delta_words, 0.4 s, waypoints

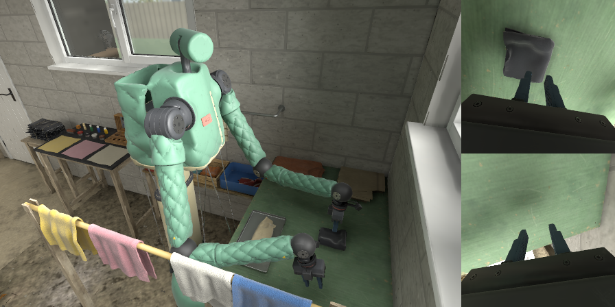R 266 1032 662, 25 96 -10, 89 -27 -36, 41. L 448 1057 971, -2 100 -6, -38 -7 -92, 26. Base. Camera 1974, -3 53 85, 100 6 0

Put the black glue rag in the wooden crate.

R right 0 L left 9 down 103 near 17 tipaway 7 tipright 3 open 28 B500500500
